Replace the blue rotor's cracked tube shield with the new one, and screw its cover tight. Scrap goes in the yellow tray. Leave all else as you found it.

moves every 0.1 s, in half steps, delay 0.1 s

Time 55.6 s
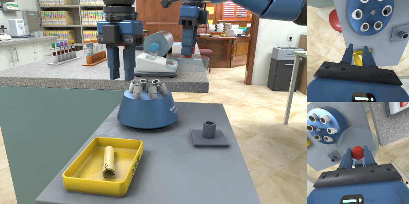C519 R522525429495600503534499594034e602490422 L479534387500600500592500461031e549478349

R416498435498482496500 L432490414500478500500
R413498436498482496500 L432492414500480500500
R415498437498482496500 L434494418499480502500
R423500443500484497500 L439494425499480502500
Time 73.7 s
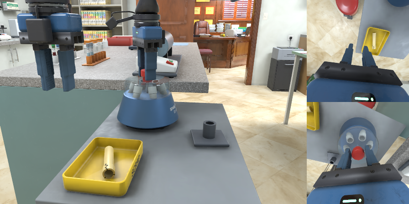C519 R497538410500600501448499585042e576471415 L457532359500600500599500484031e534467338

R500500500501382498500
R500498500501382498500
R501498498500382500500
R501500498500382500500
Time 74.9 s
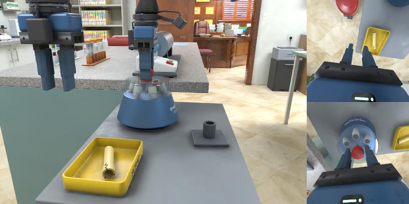C519 R497538410500600500511500401042e576470415 L457532359500600500599500484031e534467338

R500500500500382500500
R500498500500384500500
R501500498500384500500
R501500498500382500500
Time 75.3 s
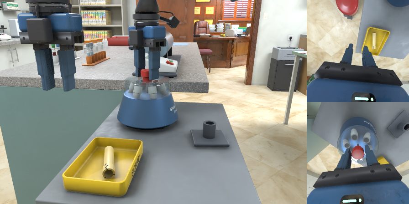C519 R497538410500600500584500446042e576470415 L457532359500600500599500484031e534467338

R500498500500382500500
R500498500500384500500
R500500500500392500460
R502500501500432500460
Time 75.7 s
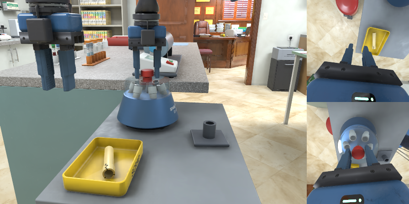C519 R497538410500600500595500531042e576470415 L457532359500600500599500484031e534467338

R500498500500476500460
hold
hold
R500500500502500501465
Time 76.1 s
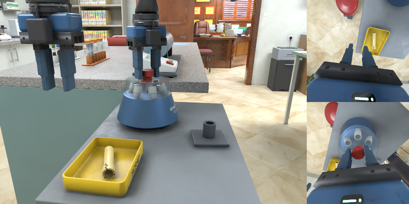C519 R497538410500600500587499550035e576470415 L457532359500600500599500484031e534467338

R500500500502508501500
R500500500500550500500
R500500500499594502500
R500500500499614502500
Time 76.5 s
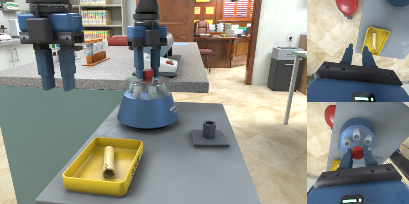C519 R497538410500600501597500525034e576470415 L457532359500600500599500484031e534467338

R498500499499618502500
R498500499500616503500
R498500499500616503500
R498500499500618503500
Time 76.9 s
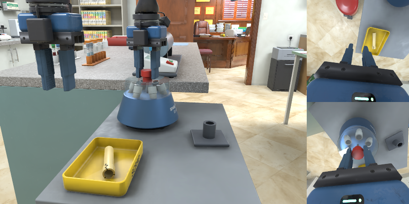C519 R497538410501600500580500440034e576470415 L457532359500600500599500484031e534467338

R498500499500618503500
R498500499500616503500
R500500500502616501500
R500500500502616501500
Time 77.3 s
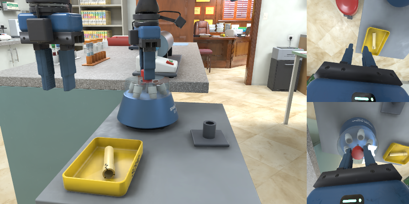C519 R497538410500600500504500400034e576470415 L457532359500600500599500484031e534467338

R500500500502618501500
R500500500502618501500
R500500500502616501500
R500500500502616501500
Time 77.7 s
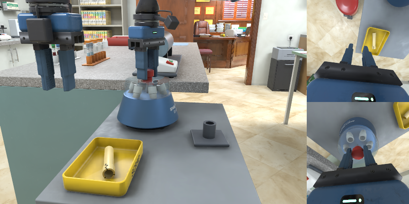C519 R497538410500600500424500435034e577471415 L457532359500600500599500484031e534467338

R500500500500618500500
R500500500500618500500
R500500500500616500500
R500500500500616500500
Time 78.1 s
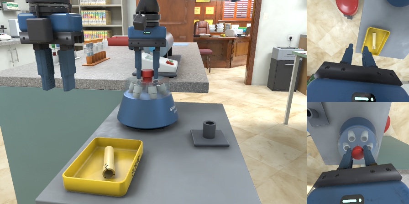C519 R497538410500600501402500519034e576471415 L457532359500600500599500484031e534467338

R500500500500618500500
R500500500499618502500
R500500500499608502500
R500500500500566500500
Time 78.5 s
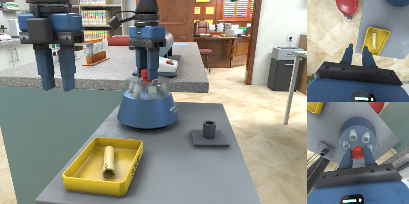C519 R497538410500600500453500588034e576471415 L457532359500600500599500484031e534467338

R500500500500524500500
hold
hold
R500500500500498500510
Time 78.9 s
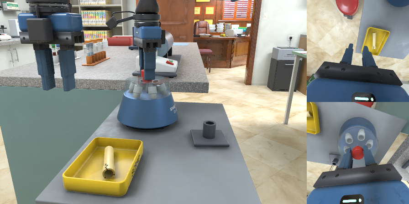C519 R497538410500600500472500596034e576470415 L457532359500600500599500484031e534467338

R500500500500498500508
R500500500500500500500
hold
hold
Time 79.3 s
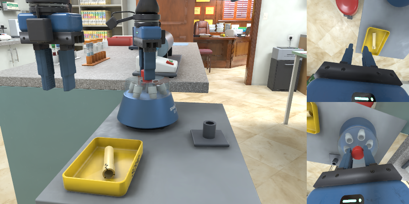C519 R497538410500600500471500596042e576470415 L457532359500600500599500484031e534467338

hold
R500500500500492500500
R500500500500450500500
R501498498500406500500
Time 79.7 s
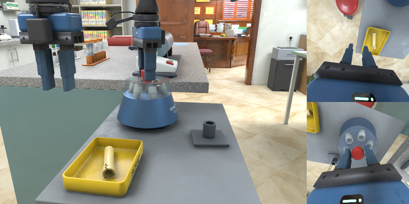C519 R497538410500600500456500590042e576470415 L457532359500600500599500484031e534467338

R501498498500388500500
R502500501500384500500
R502500501500382500500
R500500500500382500500
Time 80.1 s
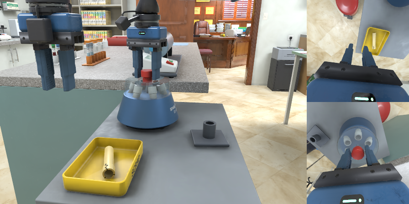C519 R497538410500600500403500523042e576471415 L457532359500600500599500484031e534467338

R500498500501382498500
R500498500501382498500
R501500498500382500500
R501500498500384500500
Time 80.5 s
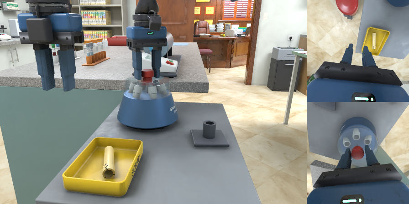C519 R497538410500600501421500438042e576471415 L457532359500600500599500484031e534467338

R500498500500384500500
R500498500500382500500
R502500501501382498500
R502500501501382498500
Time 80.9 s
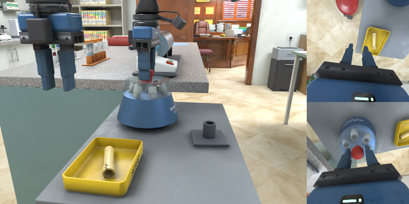C519 R497538410500600501499501400042e576471415 L457532359500600500599500484031e534467338

R500498500500382500500
R500498500500382500500
R500500500501384498500
R500500500501384498500
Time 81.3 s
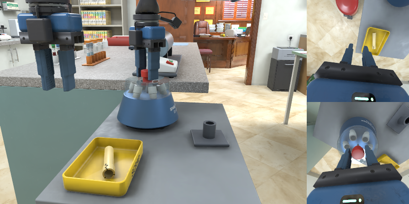C519 R497538410500600501577500437042e576470415 L457532359500600500599500484031e534467338

R501498498500382500500
R501498498500382500500
R500500500500382500500
R500500500500390500460
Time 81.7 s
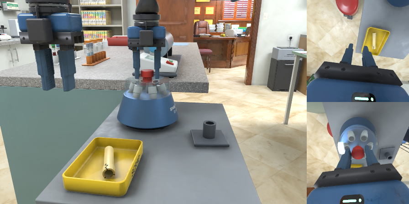C519 R497538410500600500598500522042e576470415 L457532359500600500599500484031e534467338

R502498501500432500460
R502498501500478500460
R500500500
hold
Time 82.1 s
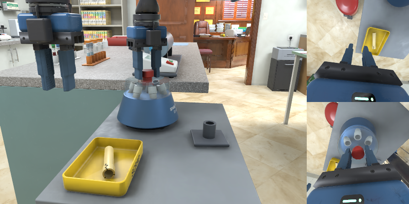C519 R497538410500600500587500550035e576471415 L457532359500600500599500484031e534467338

R500500500500500500490
R500500500500508500490
R500500500500548500490
R500500500500590500500
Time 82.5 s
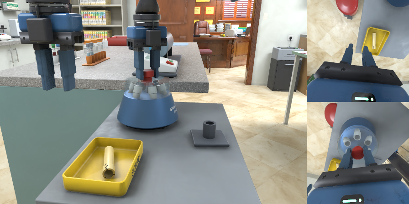C519 R497538410500600500594500535034e576470415 L457532359500600500599500484031e534467338

R500500500500608500500
R500500500500612500500
R498500499502612501500
R498500499502612501500
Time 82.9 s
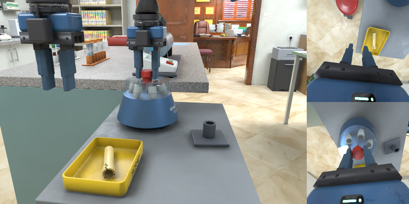C519 R497538410500600501589500453034e576470415 L457532359500600500599500484031e534467338

R498500499500612503500
R498500499500612503500
R498500499500612503500
R498500499500612503500
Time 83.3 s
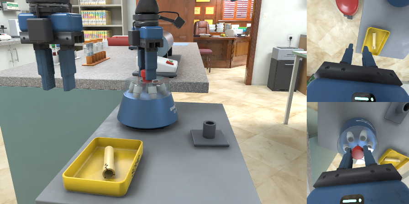C519 R497538410501600500522500403034e576470415 L457532359500600500599500484031e534467338

R498500499502612501500
R500500500502612501500
R500500500502612501500
R500500500502612501500
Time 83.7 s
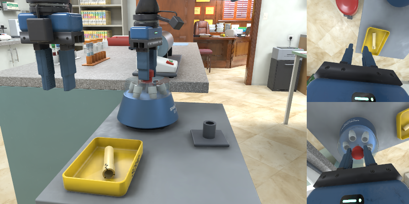C519 R497538410500600500441500420034e576470415 L457532359500600500599500484031e534467338

R500500500502612501500
R500500500502612501500
R500500500500612500500
R500500500500612500500
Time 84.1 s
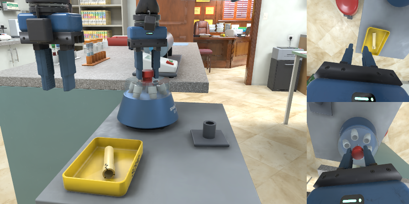C519 R497538410500600501400500492034e576470415 L457532359500600500599500484031e534467338

R500500500499612502500
R500500500499612502500
R500500500502612501500
R500502500502604501500
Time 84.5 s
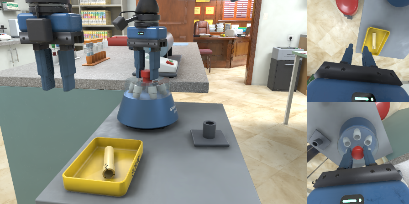C519 R497538410501600500429500570034e576470415 L457532359500600500599500484031e534467338

R500502500502566501500
hold
R500500500500508500500
hold
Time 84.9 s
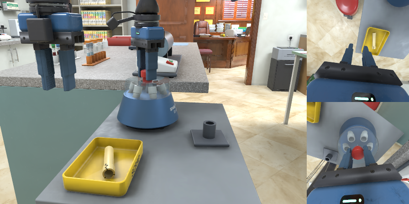C519 R497538410500600501451499587034e576470415 L457532359500600500599500484031e534467338

hold
R500500500500502500525
hold
hold
hold
